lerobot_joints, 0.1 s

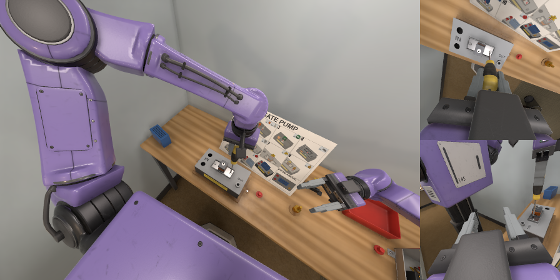R joints 105 65 52 104 143 107 30, 348 -175 260, -60 80 -5, 80 60 0, 56. L joints 147 21 47 117 -24 -71 86, 395 69 265, 0 0 -100, 7 -100 0, 28. Torso joints 801. Base. Camera 116 33 688, 54 27 -80, 45 -89 0
{"right_j1.pos": 105.0, "right_j2.pos": 65.1, "right_j3.pos": 51.6, "right_j4.pos": 104.3, "right_j5.pos": 143.3, "right_j6.pos": 107.3, "right_j7.pos": 30.5, "right_grip.pos": 59, "left_j1.pos": 147.1, "left_j2.pos": 20.8, "left_j3.pos": 47.4, "left_j4.pos": 117.2, "left_j5.pos": -24.1, "left_j6.pos": -71.1, "left_j7.pos": 86.4, "left_grip.pos": 30, "t1.pos": 800.7, "forward.pos": 0.0, "left.pos": 0.0, "turn_left.pos": 0.0}

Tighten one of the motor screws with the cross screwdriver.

{"right_j1.pos": 105.1, "right_j2.pos": 65.2, "right_j3.pos": 51.6, "right_j4.pos": 104.3, "right_j5.pos": 143.3, "right_j6.pos": 107.2, "right_j7.pos": 30.5, "right_grip.pos": 59, "left_j1.pos": 153.3, "left_j2.pos": 14.7, "left_j3.pos": 41.5, "left_j4.pos": 117.0, "left_j5.pos": -16.6, "left_j6.pos": -65.7, "left_j7.pos": 107.2, "left_grip.pos": 0, "t1.pos": 800.7, "forward.pos": -0.1, "left.pos": 0.0, "turn_left.pos": 0.0}
